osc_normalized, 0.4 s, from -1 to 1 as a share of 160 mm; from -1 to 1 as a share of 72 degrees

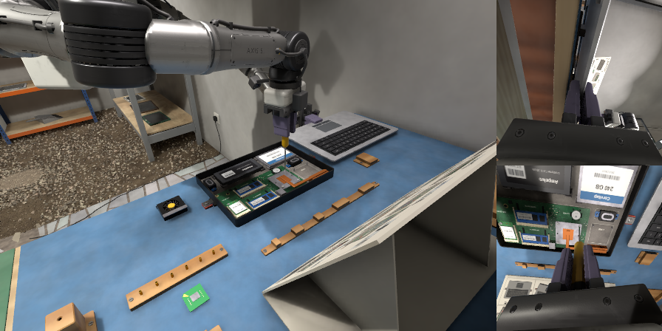R 574 -99 137, 0 0 -100, 39 92 0, 16. L 639 231 12, 75 -66 0, 0 0 100, 5. Base. Camera 659 -672 406, -26 80 -54, 96 26 -7

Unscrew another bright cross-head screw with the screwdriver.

[0.005, -0.007, 0.000, 0.002, 0.001, 0.542, 1.00, 0.000, 0.000, 0.000, 0.000, 0.000, 0.000, 1.00, 0.000, 0.000, 0.000]
